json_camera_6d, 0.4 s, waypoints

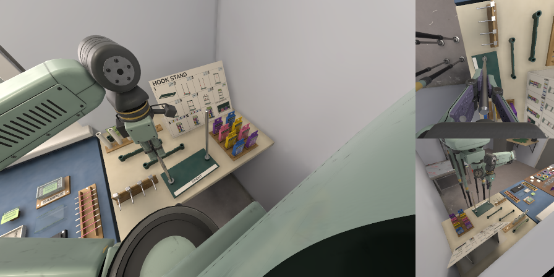R -154 37 412, 0 63 77, -43 -70 57, 9. Base. Camera 591, 0 -63 -77
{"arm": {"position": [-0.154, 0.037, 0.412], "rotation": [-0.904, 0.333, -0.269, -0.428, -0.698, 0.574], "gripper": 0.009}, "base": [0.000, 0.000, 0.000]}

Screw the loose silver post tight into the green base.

{"arm": {"position": [-0.154, 0.037, 0.412], "rotation": [-0.893, -0.347, 0.286, 0.449, -0.690, 0.568], "gripper": 0.000}, "base": [0.000, 0.000, 0.000]}
